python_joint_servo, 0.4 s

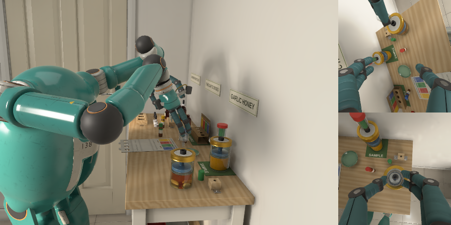R joints 90 38 -48 108 -110 98 -36, 482 1 208, 40 20 -89, 46 -89 1, 25, tips 0 -22 145, 12 21 146, -12 20 146. L joints 104 72 -53 131 -87 92 -101, 399 142 278, 48 -11 -87, -87 6 -49, 93, tips 0 56 146, 12 -55 147, -12 -55 147. Torso joints 476. Base. Camera 608 -835 466, -20 95 -23, 98 22 4
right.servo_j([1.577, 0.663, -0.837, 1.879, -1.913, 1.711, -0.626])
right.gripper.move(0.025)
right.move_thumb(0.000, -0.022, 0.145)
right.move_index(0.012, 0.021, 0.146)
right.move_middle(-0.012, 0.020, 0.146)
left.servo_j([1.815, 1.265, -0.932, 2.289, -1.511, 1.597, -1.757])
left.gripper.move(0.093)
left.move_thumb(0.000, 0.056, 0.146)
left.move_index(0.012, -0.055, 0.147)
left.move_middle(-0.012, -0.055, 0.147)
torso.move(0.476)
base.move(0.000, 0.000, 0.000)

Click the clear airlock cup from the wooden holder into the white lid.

right.servo_j([1.574, 0.656, -0.851, 1.871, -1.920, 1.713, -0.630])
right.gripper.move(0.010)
right.move_thumb(0.000, 0.008, 0.130)
right.move_index(0.012, -0.004, 0.137)
right.move_middle(-0.012, -0.004, 0.136)
left.move_thumb(0.000, 0.055, 0.146)
